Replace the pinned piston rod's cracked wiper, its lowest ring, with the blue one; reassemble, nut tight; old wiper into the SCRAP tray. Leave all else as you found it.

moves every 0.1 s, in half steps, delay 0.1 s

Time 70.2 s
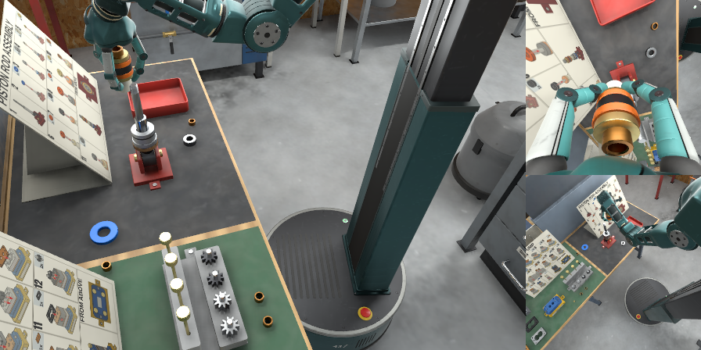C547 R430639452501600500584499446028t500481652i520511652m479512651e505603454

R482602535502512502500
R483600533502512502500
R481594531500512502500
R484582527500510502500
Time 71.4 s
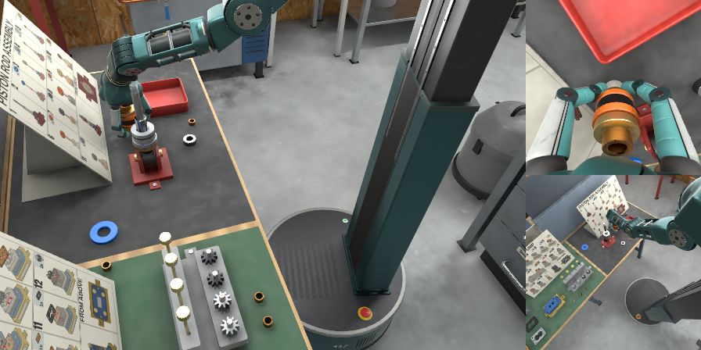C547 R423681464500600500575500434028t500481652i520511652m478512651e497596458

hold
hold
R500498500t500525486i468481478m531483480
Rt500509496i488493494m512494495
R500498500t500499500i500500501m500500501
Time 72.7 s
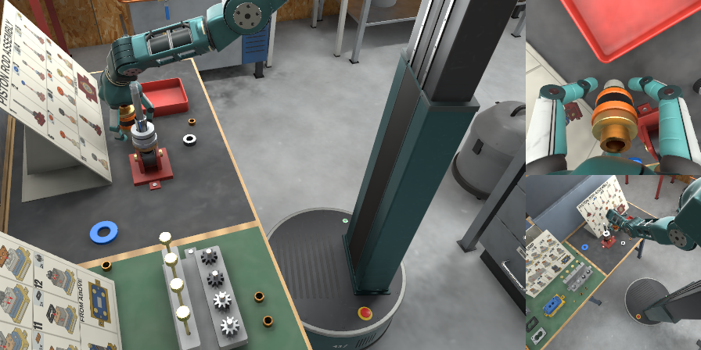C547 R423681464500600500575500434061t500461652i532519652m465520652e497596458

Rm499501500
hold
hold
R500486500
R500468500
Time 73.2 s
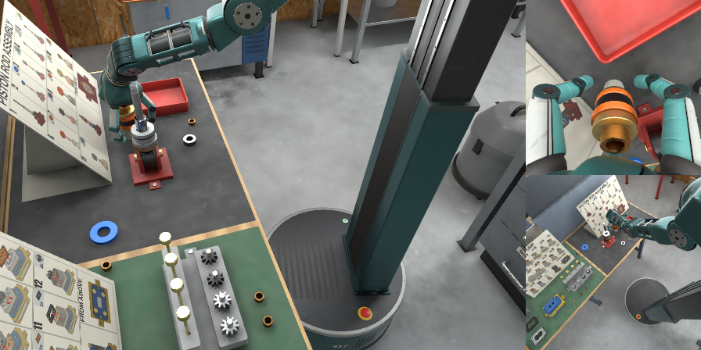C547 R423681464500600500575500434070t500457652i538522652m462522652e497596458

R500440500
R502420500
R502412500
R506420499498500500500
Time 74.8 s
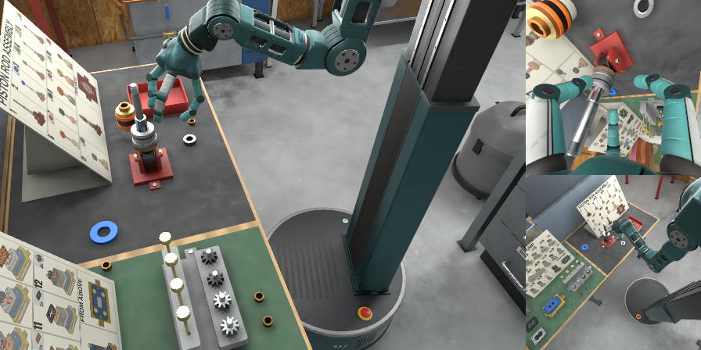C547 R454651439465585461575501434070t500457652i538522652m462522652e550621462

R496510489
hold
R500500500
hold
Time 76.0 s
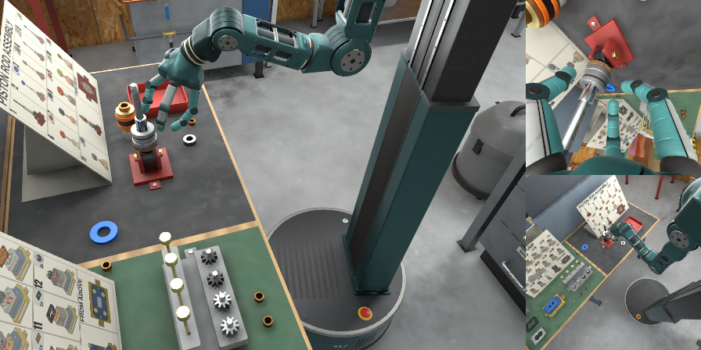C547 R454653437464584459575500434053t500431652i516509654m484509654e550621462

Rm510494497
hold
hold
hold
R495504495t500497500
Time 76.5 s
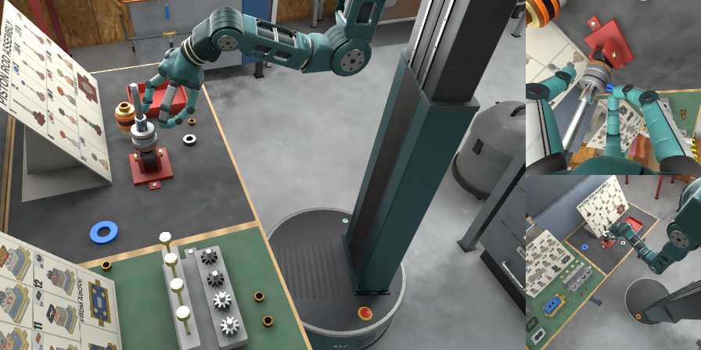C547 R454653437464584459575500434040t500431652i507504652m493504652e550621462

R490510490
R483514482
R479518475t500499500
R479518475
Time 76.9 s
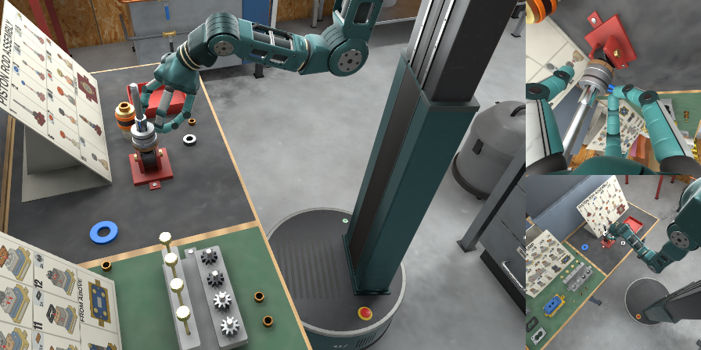C547 R451656433465584459575500434042t500429652i507504652m493504652e547621461

R479516481
R484512490
R486506497
R492502500
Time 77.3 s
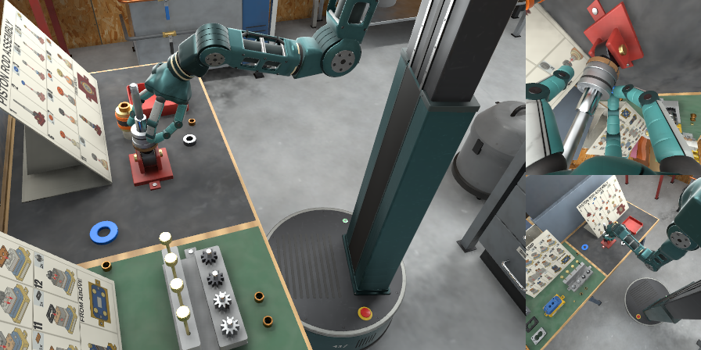C547 R447658430465584459575500434042t500428652i507504652m493504652e544620460

hold
hold
Rt500510501
Rt500511501
Rt500511501
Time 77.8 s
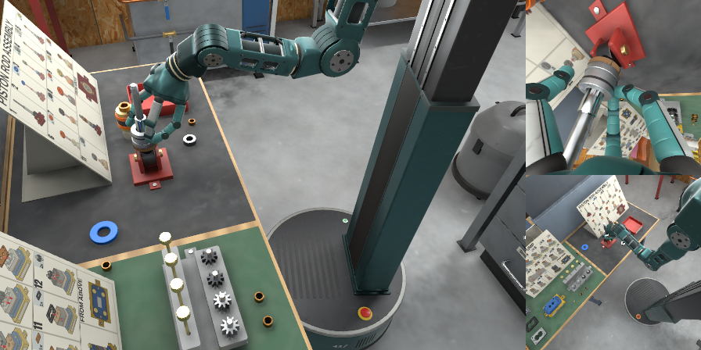C547 R446658430464584459575500434041t500431653i507504652m493504652e543620459

Rt500511500
Rt500511500
Rt500512500
Rt500512499i496498499m503498498
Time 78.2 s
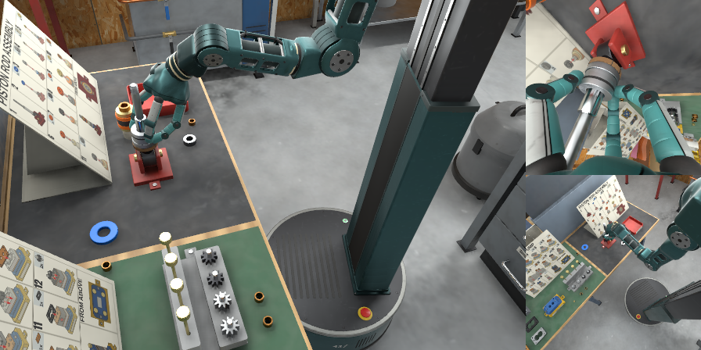C547 R446658431464584459575500434033t500443653i507504652m493504652e543620459

Rm505497497
Rm506496496
hold
hold
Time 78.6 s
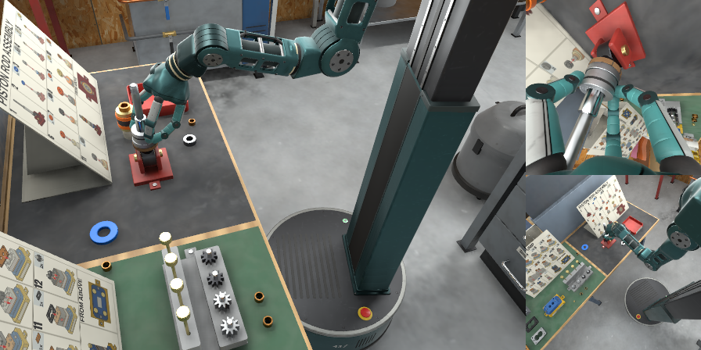C547 R446658431464584459575500434032t500444653i507504652m493504652e543620459

R500490502
R500474502
R498452502
R500434502
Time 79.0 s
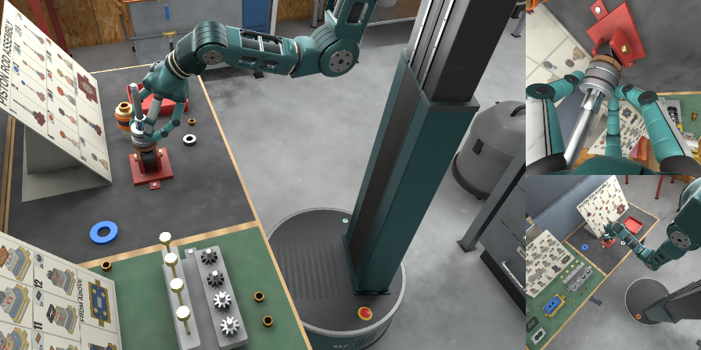C547 R446655431465584459575500434032t500444653i507504653m493504652e542620459

R500422502
R500416502
R500416502
R498416500
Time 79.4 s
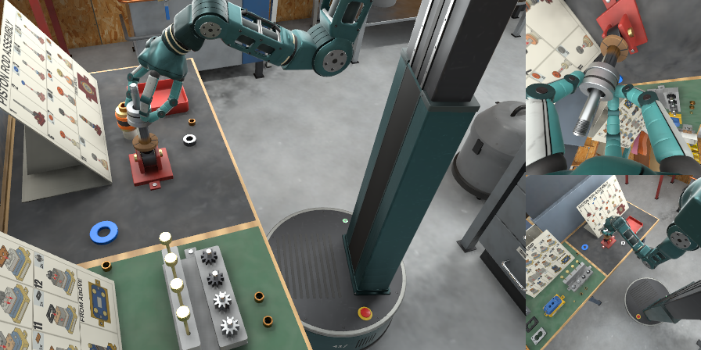C547 R446641431464584459575500434032t500444653i507504653m493504652e539619458

R498420498
R500422498
R505432497
R509446494
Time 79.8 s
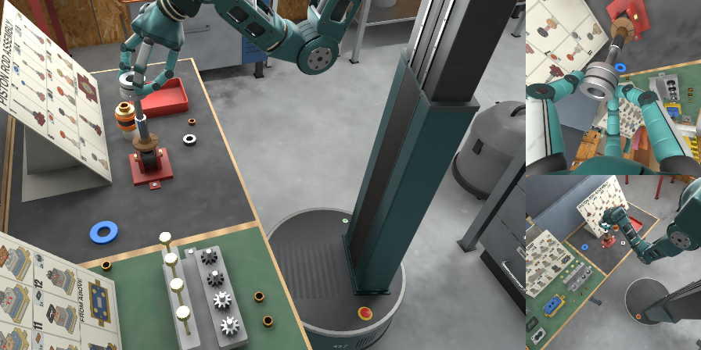C547 R446622431464584459575500434032t500444653i507504653m493504652e528616455

R522466484
R538488475
R550514466
R556538459
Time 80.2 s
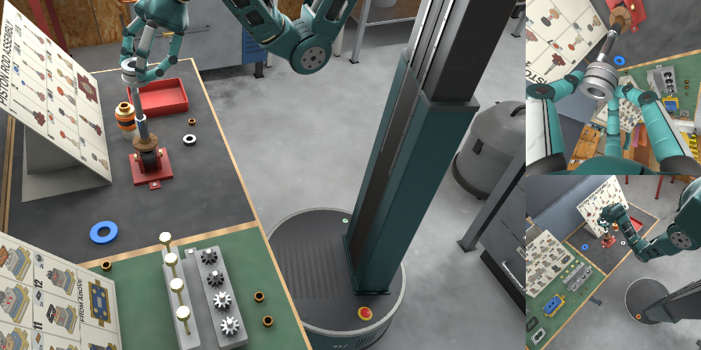C547 R451617428464584459575500434032t500444653i507504653m493504652e528616454

R552562458
R545578463
R537590469
R530596474
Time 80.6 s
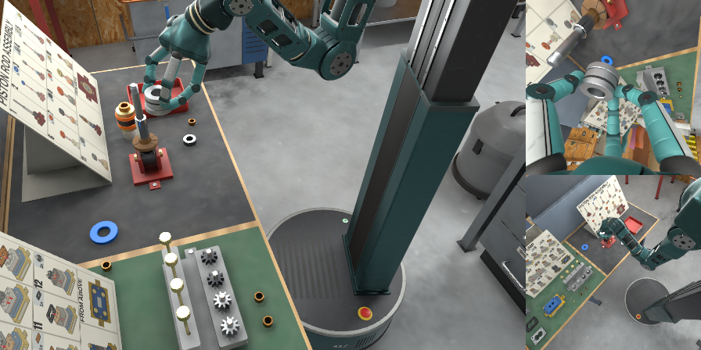C547 R461629419464584460575500434032t500444653i507504653m493504652e542620455

R528600475
R528600473
R528598473
R528598475
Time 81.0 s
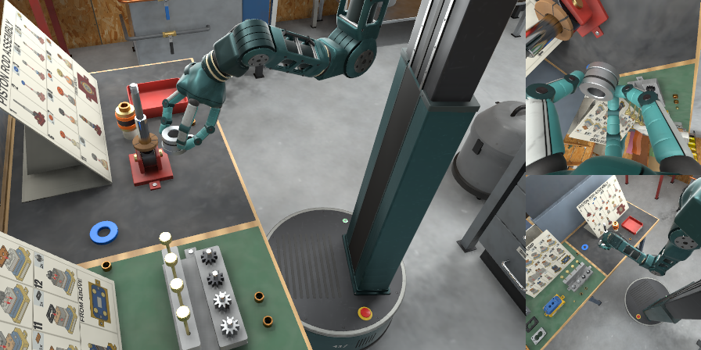C547 R468650413465584459575500434032t500444653i507504653m493504652e553621461

R527596477
R525588479
R517574485
R510558492
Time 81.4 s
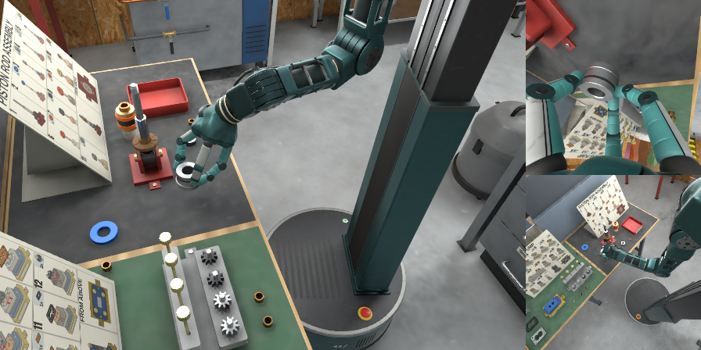C547 R473670408464584459575500434032t500444653i507504653m493504652e557621463

R503538497
R500522500
R500510502
hold
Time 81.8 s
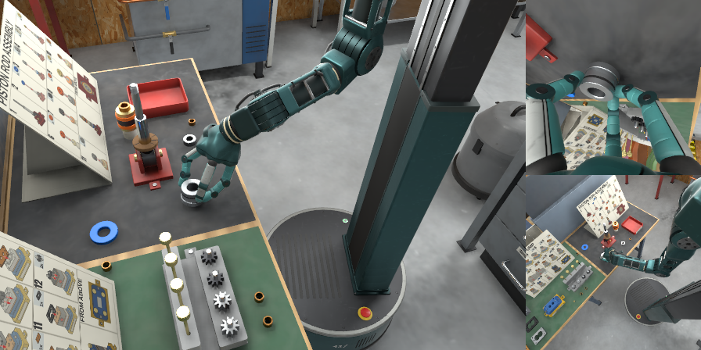C547 R474680407464584459575500434032t500444653i507504653m493504652e557621463

hold
hold
Rt500490499i497498498m502499499
hold
Rt500490499i496498498
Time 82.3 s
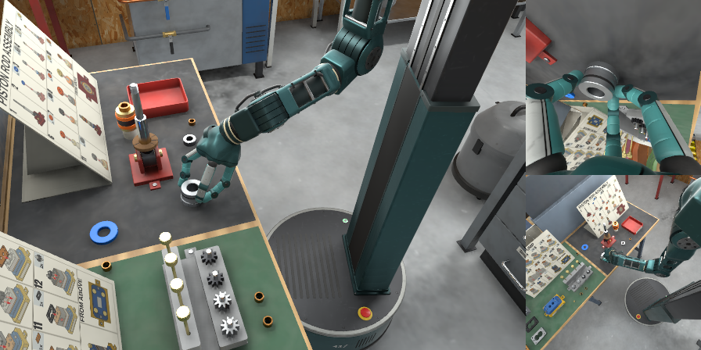C547 R474680407464584459575500434036t500437652i507504652m493504652e557621463

R500500500t500493499i498499498
Rt500496500i498499499
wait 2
Rt500498500i498499499
hold
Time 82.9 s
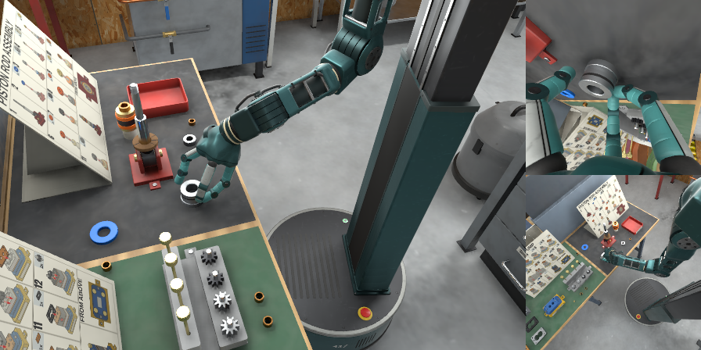C547 R474680407464584459575500434041t500429652i507504652m493504652e557621463

hold
R502488498t500499500
R505476497
R503462503
R499450512
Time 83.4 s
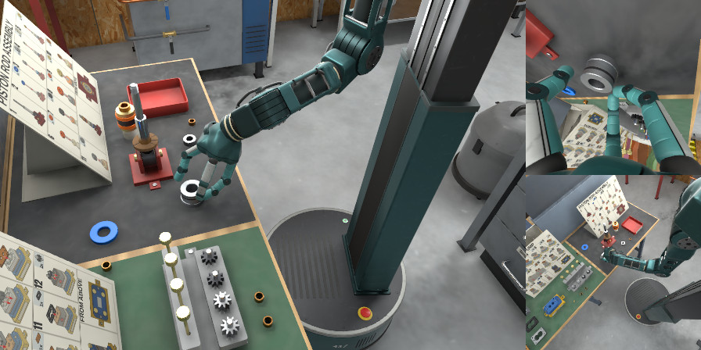C547 R475676407464584459575500434042t500428652i507504652m493504652e557621463

R493442533498500500500
R486440556
R474442572498500500500
R459446577496500499500
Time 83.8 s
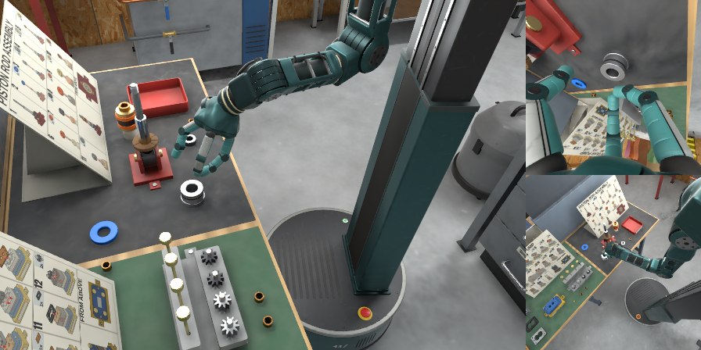C547 R473664415465584459575499434042t500428652i507504652m493504652e560621465

R441458573494502499500
R427472564496502499500
R427486546497500497500
R433496527497500497500
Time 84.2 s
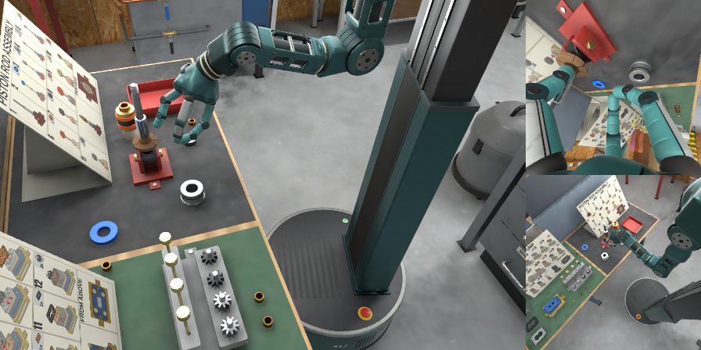C547 R460656430465583456575496434042t500428652i507504652m493504652e557621463

R442506502496500499500
R450516485496502499500
R466530485
R483536492498500500500
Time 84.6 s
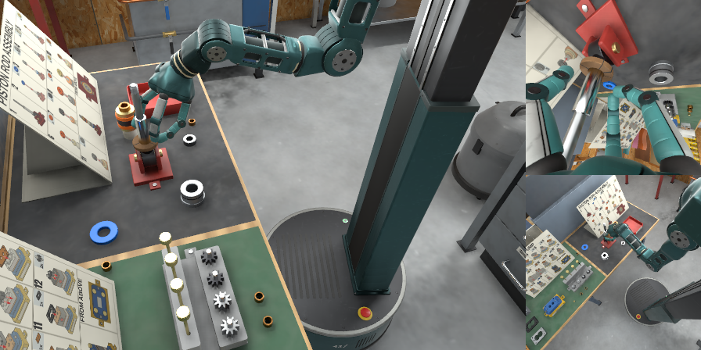C547 R448659430467582453575492434042t500428652i507504652m493504652e545620460

R492530500
R495518505
R497508505
hold
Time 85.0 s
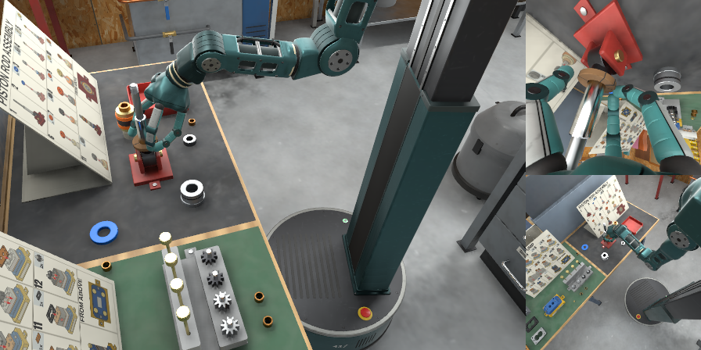C547 R447664430467581452575492434042t500428652i507504652m493504652e543620460

Ri497498498
hold
Rt500510501
hold
Rt500510501
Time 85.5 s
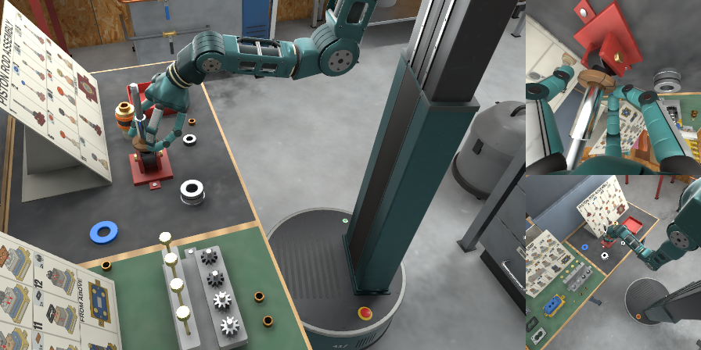C547 R447664430467581452575492434040t500431652i507504652m493504652e543620460

Rt500510500
Rt500511500
Ri496498498
Rt500508501
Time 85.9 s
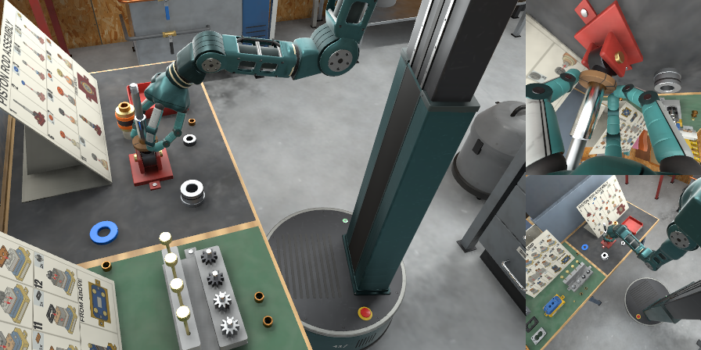C547 R446664430467581452575492434036t500439653i508505652m493504652e543620460

hold
Ri494497497
hold
hold
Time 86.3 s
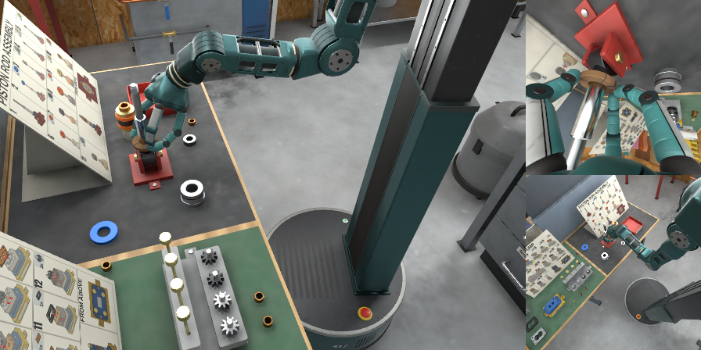C547 R446664430467581452575492434036t500439653i508505652m493504652e543620460

R498490500
R498476500
R498452500
R498434500
R498424500
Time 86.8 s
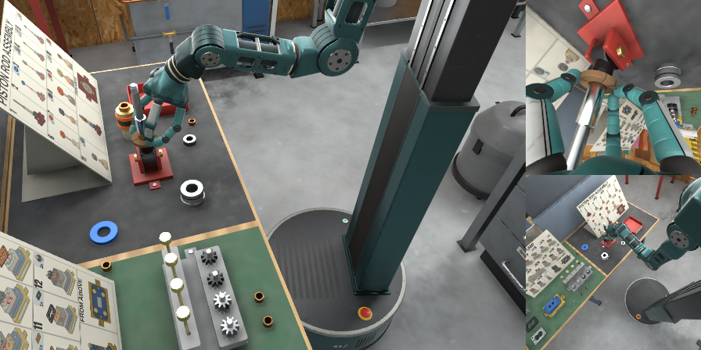C547 R446657430467582452575492434036t500439653i508505653m494504652e542620460

R498420500
R500420500
R500420500
R498420500
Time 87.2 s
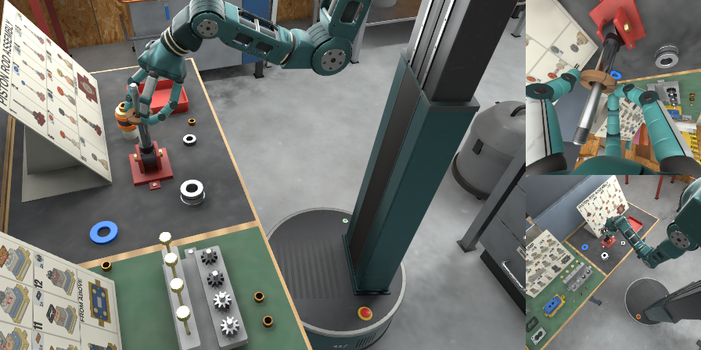C547 R446643430467581452575492434036t500439653i509505653m494504651e539619459

R498422500
R500428502
R499436506502500498500
R496456518505498497500
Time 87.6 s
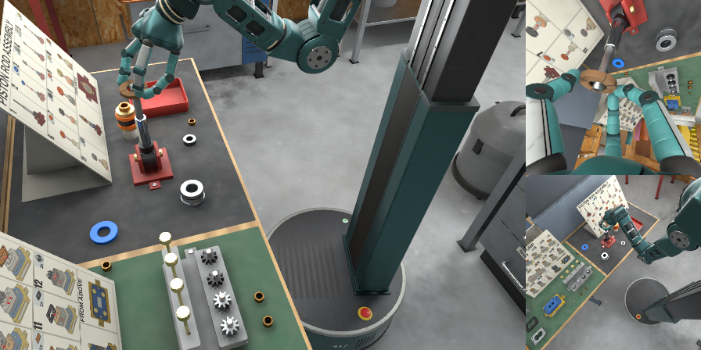C547 R446626430467581452575492434036t500439653i509505653m494504651e531617457

R492474535507496495500
R489494559509496494500
R488510577514494491500
R488530587519492488500
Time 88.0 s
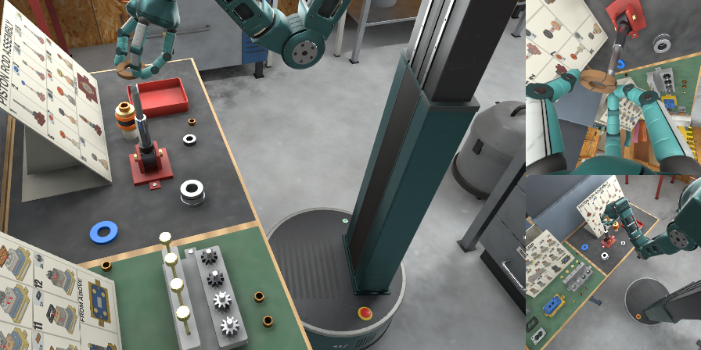C547 R445620438470585456576493435036t500439653i508505653m494504651e524615458

R488544587523492487500
R490554586523492487500
R490560584521492488500
R493566580516494491500
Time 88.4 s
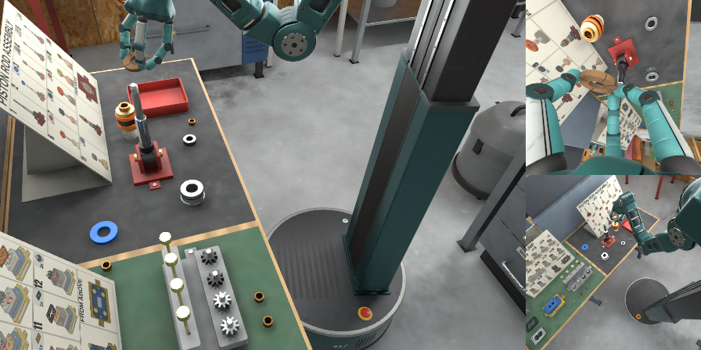C547 R443631459483594469580495440036t500439653i509505653m494504651e521613465

R494570576511496494500
R497576571509498498500
R498580569506498499500
R500582567
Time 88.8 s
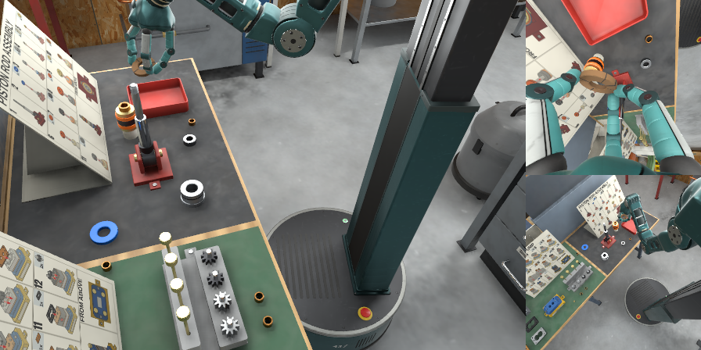C547 R442644473487596476581496442036t500439653i508505653m494504651e523614468

R498580565504500501500
R498574559504500499500
R497562551
R499546533
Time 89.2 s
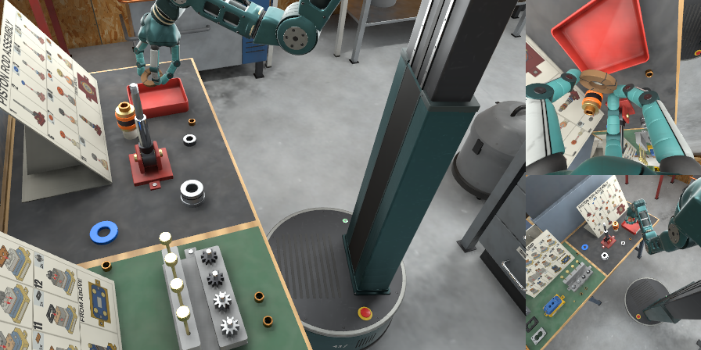C547 R441661487489597478582496443036t500439653i508505653m494504651e525615472

R501532516
R501516504
hold
hold
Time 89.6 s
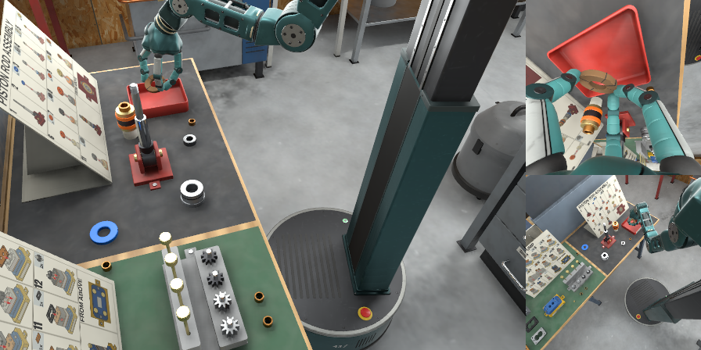C547 R441668491489597478582496442036t500439653i509505653m494504651e525614473

hold
R497508503
R496518507
R496530507
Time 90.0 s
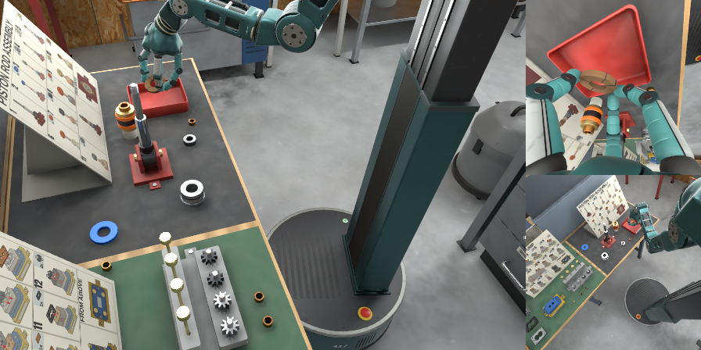C547 R441669492489597478582497442036t500439653i509505653m494504651e525614474

R497540503
R500542500
R500536500
R500526500
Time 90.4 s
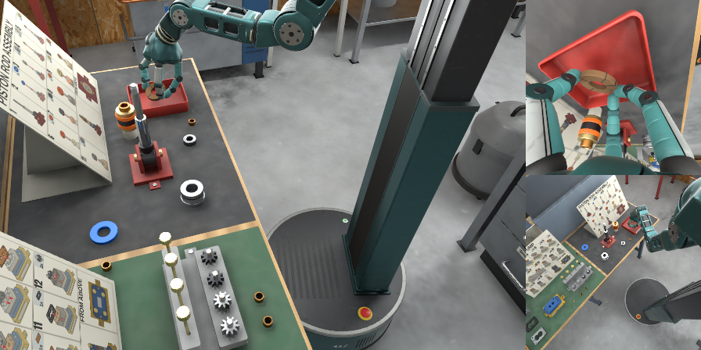C547 R441676492489597478582496442036t500439653i509505653m494504651e524614474

R500518500
hold
hold
hold
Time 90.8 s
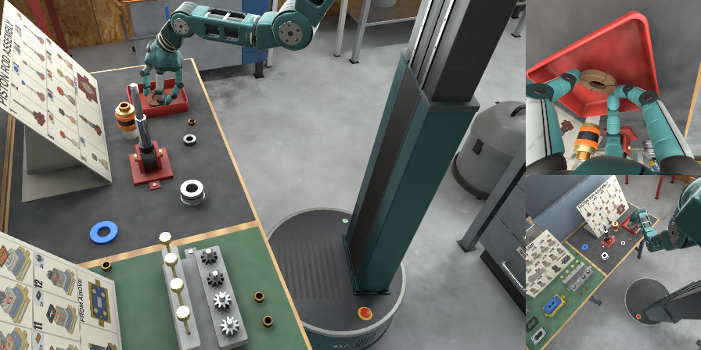C547 R441681492489597478582497442036t500439653i509505653m494504651e524614474

R502500500
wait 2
Rt500491499
hold
Rt500491499
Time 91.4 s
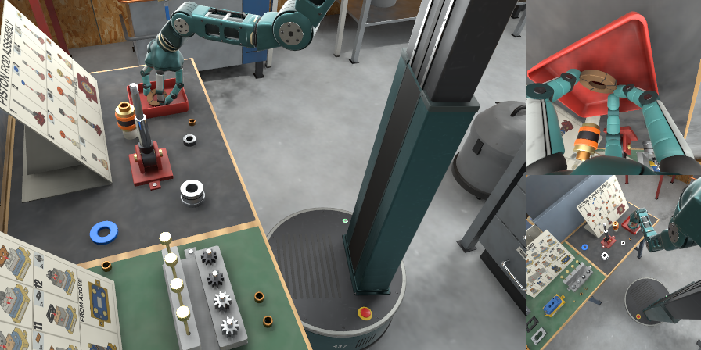C547 R441681493489597478582497442037t500437653i508505652m494504651e524614474

Rt500493499i497498499
Rt500496500i498499499
Ri499499499
Rt500501500
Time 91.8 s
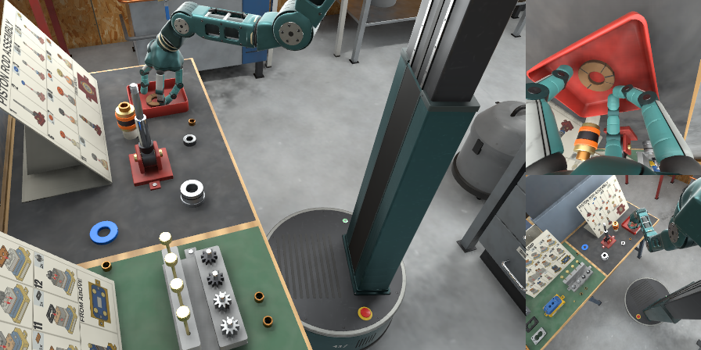C547 R441681493489597478582497442043t500426652i507504652m493504652e524614474

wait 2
R500490498
R502476498
R502458498
R498446498
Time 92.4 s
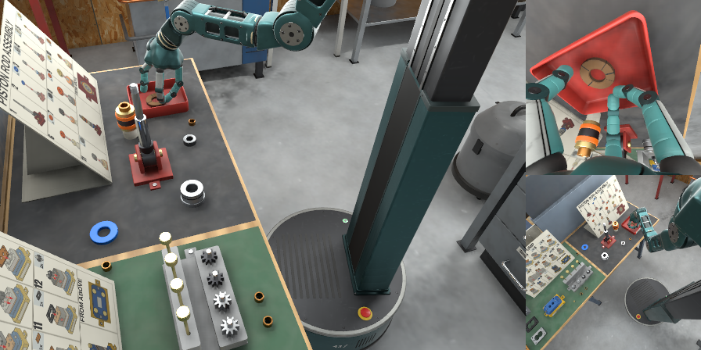C547 R441678492488597478582497442043t500427652i507504652m493504652e524614474

R494444491498498500500
R490450478496494501500
R485454454493490503500
R479454434491488504500
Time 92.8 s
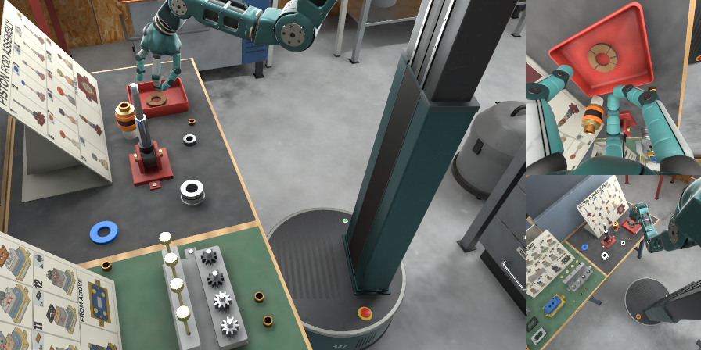C547 R440667490488597477583497444043t500427652i507504652m493504652e524614473

R476450421489486506500
R475448415487484505500
R476448411487484505500
R474448411487484505500
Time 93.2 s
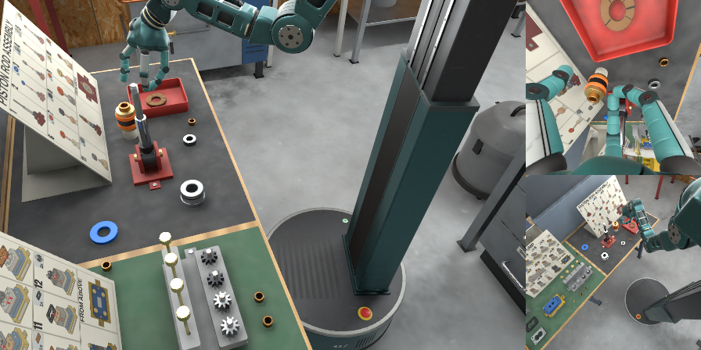C547 R435657474487594469588496453043t500427652i507504652m493504652e522613471

R474452411485484505500
R474456409486484507500
R477460407487484505500
R477462405487486505500
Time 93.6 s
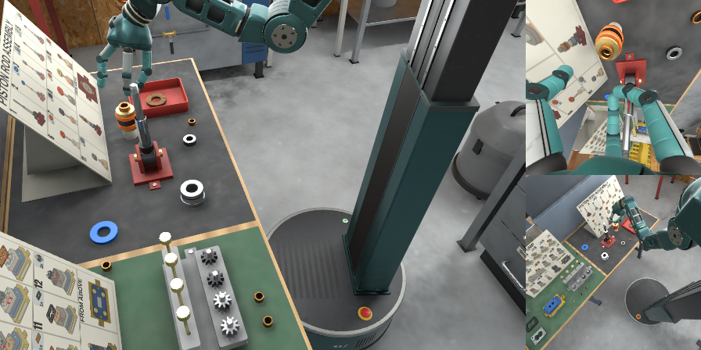C547 R430646455488590459593496464043t500427652i507504652m493504652e517611467

R476466403489486506500
R478472401489486506500
R482482400489486506500
R489496397491488504500
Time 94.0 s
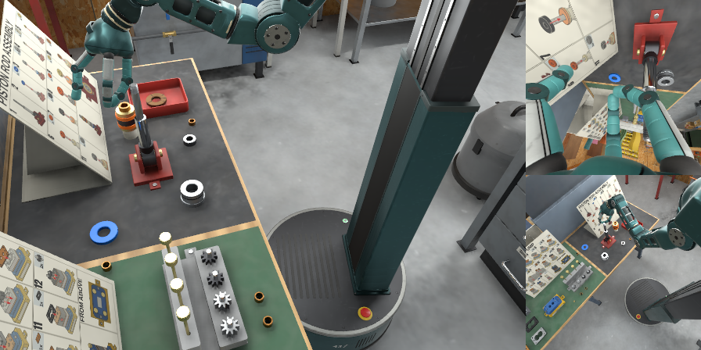C547 R425639434489586450597497474043t500427652i507504652m493504652e511608461

R497514397493492503500
R507528401493494503500
R515542409495496503500
R522556415
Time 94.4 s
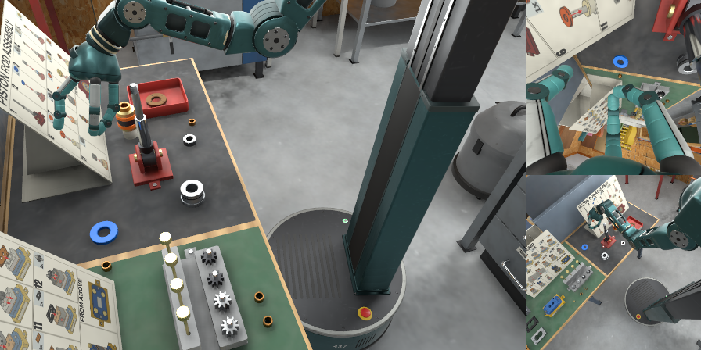C547 R424641412491583445598498481043t500427652i507504652m493504652e510607454

R527564420498500502500
R528566424
R526558436
R521550447
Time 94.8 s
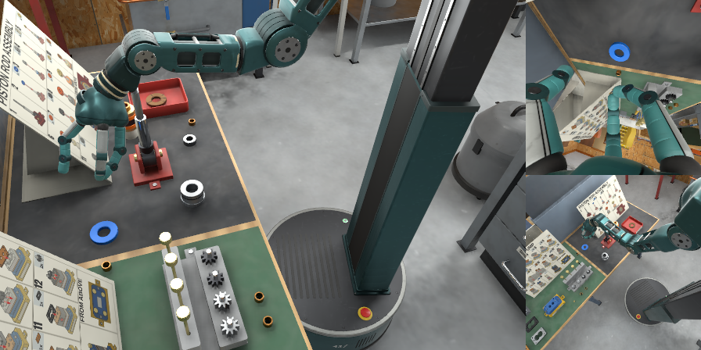C547 R430656393491582443598498482043t500427652i507504652m493504652e514608446

R513538466
R506526483
R501512496
R500504500
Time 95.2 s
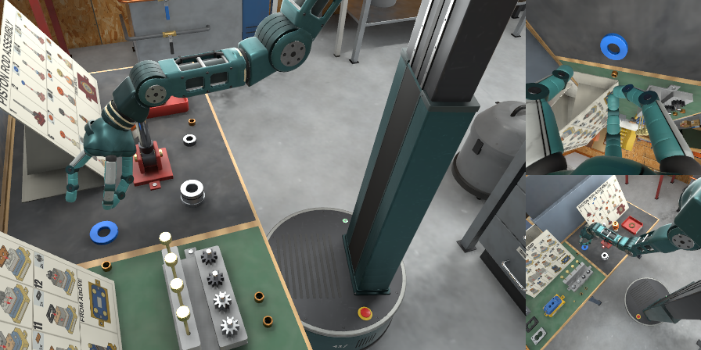C547 R432662387491582443598499482043t500427652i507504652m493504652e515608444

hold
hold
R500502500
R500510500e500510500
R500526500e500526500
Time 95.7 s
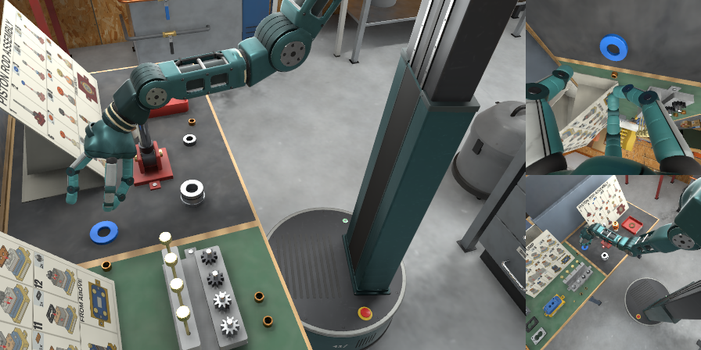C547 R432663387491582443598499482043t500427652i507504652m493504652e515608444

R500540502e500540500
R500548500e500544500
R500546500e500544500
R500534500e500540500
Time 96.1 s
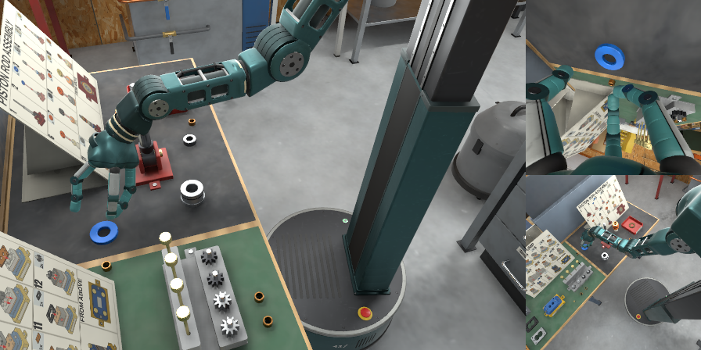C547 R432672387491582443598499482043t500427652i507504652m493504652e515617444

R500516500e500524500
hold
R502500500
hold
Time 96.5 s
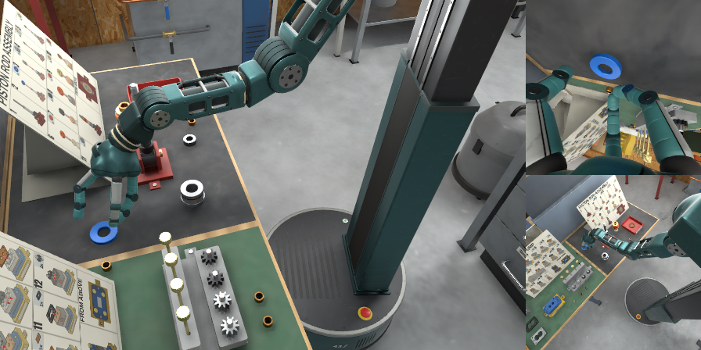C547 R432675387491582443598499482043t500427652i507504652m493504652e515620444

hold
R501510496
R504518491
R506528493
